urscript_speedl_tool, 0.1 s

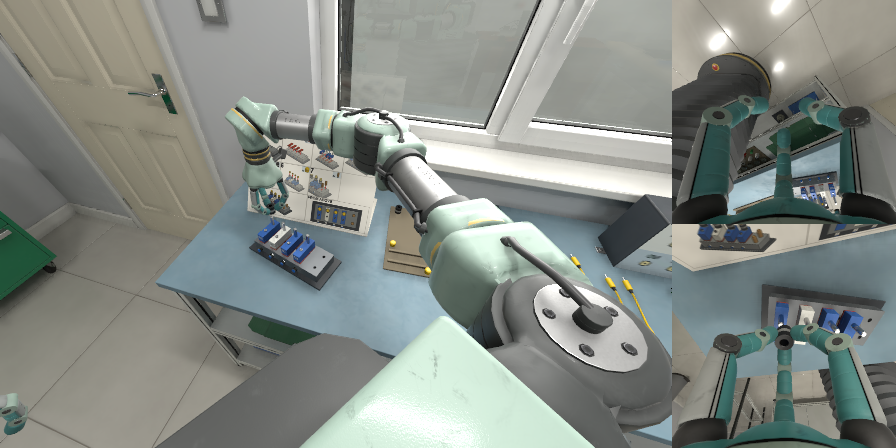R -178 480 531, 0 100 0, 56 0 -83, 17, tips 0 -17 147, 16 8 146, -13 8 146. L -452 435 31, 0 100 -1, -93 0 37, 41, tips 0 28 146, 25 -14 147, -25 -15 147. Base. Head -38 46. Camera 1394, 0 72 70, 100 0 0

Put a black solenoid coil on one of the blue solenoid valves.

speedl(in_tool([0.001, 0.004, 0.018, 0.00, 0.00, 0.00]), a=5) # right
rq_move(252) # right
set_thumb([0.000, -0.012, 0.002]) # right
set_index([0.010, 0.010, 0.010]) # right
set_middle([-0.020, 0.000, 0.010]) # right
speedl(in_tool([0.000, 0.000, 0.000, 0.00, 0.00, 0.00]), a=5) # left
rq_move(180) # left
set_thumb([0.000, 0.000, 0.000]) # left
set_index([0.000, 0.000, 0.000]) # left
set_middle([0.000, 0.000, 0.000]) # left
set_base([0.000, 0.000, 0.00])
set_head([0.00, 0.00])
